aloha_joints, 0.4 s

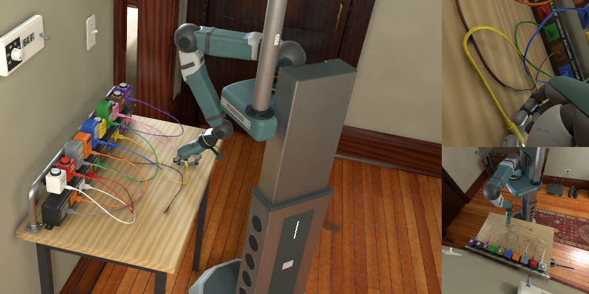R joints -45 84 128 -74 -32, 297 218 -2, 32 -12 -94, 35 94 0, 7, tips 18 31 106, 18 63 107, 7 44 74. Torso joints 857. Base. Camera -1180 1057 1216, 69 -46 -55, -49 -86 11
[-0.782, 1.462, 2.236, -1.287, -0.555, 0.08, 0.018, 0.031, 0.106, 0.018, 0.063, 0.107, 0.007, 0.044, 0.074, 0.857, 0.000, 0.000, 0.000]

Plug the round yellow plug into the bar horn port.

[-0.782, 1.464, 2.235, -1.287, -0.556, 0.01, 0.018, 0.035, 0.106, 0.018, 0.056, 0.107, 0.007, 0.044, 0.073, 0.857, 0.000, 0.000, 0.000]
